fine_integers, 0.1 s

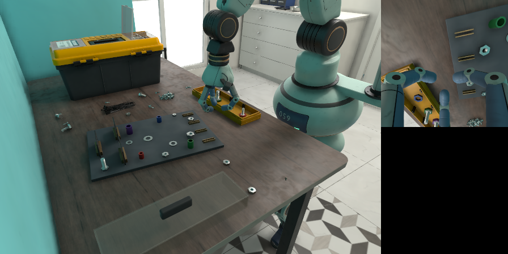R 379 -43 77, -1 -1 -100, 60 -80 0, 32, tips 0 -24 133, 21 12 133, -21 12 132. Base. Camera 835 505 453, -46 -71 -53, -83 55 -1
37923,-4314,7731,29729,9947,-129,3189,0,-2384,13299,2064,1246,13268,-2070,1194,13246,0,0,0

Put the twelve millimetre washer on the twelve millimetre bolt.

43072,-4021,7631,30346,7848,-1,3194,0,-2376,13299,2048,1247,13275,-2115,1276,13243,-11,2,0
